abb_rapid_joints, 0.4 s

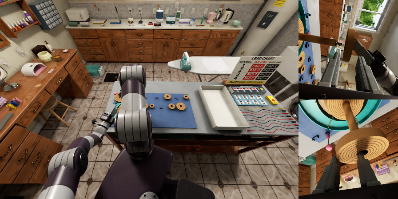R joints 64 -4 70 72 56 44 -104, 351 -497 248, 61 7 -79, 1 100 10, 34. L joints -51 48 53 50 -39 -66 -72, 343 -372 229, 6 -100 0, 1 0 100, 31. Torso joints 805. Base. Head -69 52. Camera -32 -73 854, 22 -57 -79, -93 -36 0
T_ROB_R: MoveAbsJ [64.3,-4.1,69.7,71.5,56.2,44.3,-104.1], vmax, fine, tool0;
T_ROB_R: g_MoveTo 33.8;
T_ROB_L: MoveAbsJ [-51.5,48.1,53.0,49.7,-38.7,-66.4,-71.7], vmax, fine, tool0;
T_ROB_L: g_MoveTo 31.1;
Set_torso [805.1];
Set_base [0.0,0.0,0.0];
Set_head [-69.2,52.0];

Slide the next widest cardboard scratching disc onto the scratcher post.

T_ROB_R: MoveAbsJ [64.0,-5.3,70.4,72.1,56.6,43.1,-105.0], vmax, fine, tool0;
T_ROB_R: g_MoveTo 31.7;
T_ROB_L: MoveAbsJ [-54.7,57.4,44.6,41.5,-37.8,-59.7,-68.4], vmax, fine, tool0;
T_ROB_L: g_MoveTo 25.1;
Set_head [-69.0,52.1];
